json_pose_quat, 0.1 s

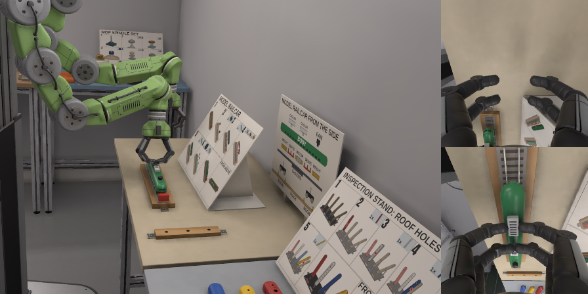R 432 -6 61, 5 -26 -96, 96 26 -2, 13, tips 18 -16 130, 18 13 130, -18 7 127, -18 -7 127. L 438 290 98, 1 0 -100, 96 27 1, 45, tips 18 31 131, 18 -31 130, -18 -31 131, -18 30 130. Base. Camera 589 -1543 681, 3 94 -33, 100 0 9
{"right": {"position": [0.432, -0.006, 0.061], "rotation": [0.098, 0.601, 0.788, -0.088], "gripper": 0.013, "thumb": [0.018, -0.016, 0.130], "index": [0.018, 0.013, 0.130], "middle": [-0.018, 0.007, 0.127], "ring": [-0.018, -0.007, 0.127]}, "left": {"position": [0.438, 0.290, 0.098], "rotation": [0.003, 0.605, 0.796, 0.002], "gripper": 0.045, "thumb": [0.018, 0.031, 0.131], "index": [0.018, -0.031, 0.130], "middle": [-0.018, -0.031, 0.131], "ring": [-0.018, 0.030, 0.130]}, "base": [0.000, 0.000, 0.000]}

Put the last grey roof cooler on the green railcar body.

{"right": {"position": [0.431, -0.006, 0.060], "rotation": [0.099, 0.601, 0.788, -0.090], "gripper": 0.017, "thumb": [0.018, -0.019, 0.130], "index": [0.018, 0.015, 0.130], "middle": [-0.018, 0.010, 0.127], "ring": [-0.018, -0.010, 0.127]}, "left": {"rotation": [0.002, 0.605, 0.796, 0.003], "gripper": 0.046, "thumb": [0.019, 0.031, 0.131], "index": [0.018, -0.030, 0.130], "middle": [-0.018, -0.030, 0.131], "ring": [-0.018, 0.031, 0.130]}}
